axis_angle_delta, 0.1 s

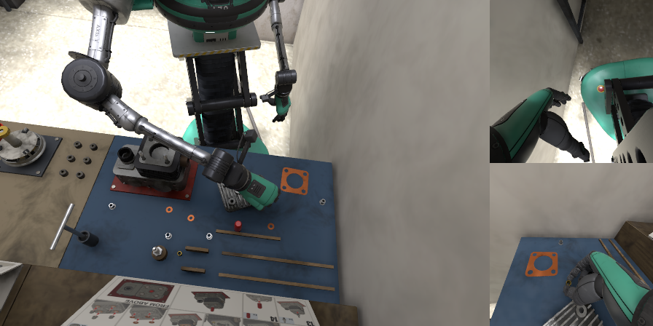R 512 61 822, -28 32 -91, 75 66 0, 1, tips 15 35 124, 16 59 125, 6 44 72, -10 40 64, -21 39 57. L 73 213 636, -60 -27 -76, -63 -43 65, 96, tips 15 12 123, 21 -106 124, 4 -106 125, -13 -107 122, -28 -104 102. Base. Camera 779 -118 1522, -46 16 -87, 23 97 6

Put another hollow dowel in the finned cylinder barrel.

right position: -1.0 -3.0 3.1; rotation: 0.00 0.00 1.00 3.5; gripper: 0.0; thumb: 0.0 0.2 -0.1; index: 0.0 -0.2 0.0; middle: 0.0 0.0 0.1; ring: 0.0 0.0 0.1; little: 0.0 0.0 0.0
left position: 0.0 0.0 0.0
base: 0.0 0.0 0.0
